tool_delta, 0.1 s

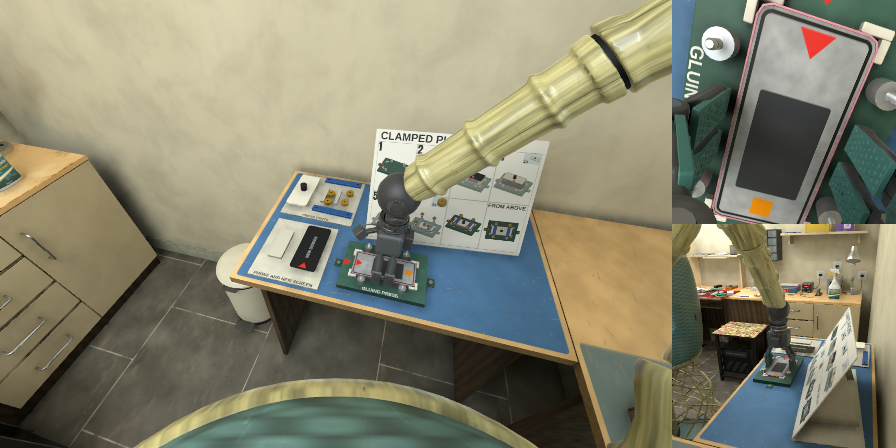R 123 589 428, 0 100 0, 26 0 96, 84. Base. Head 0 46. Camera 622, 0 72 70, 100 0 0

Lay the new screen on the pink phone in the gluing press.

R500500496 B500500500
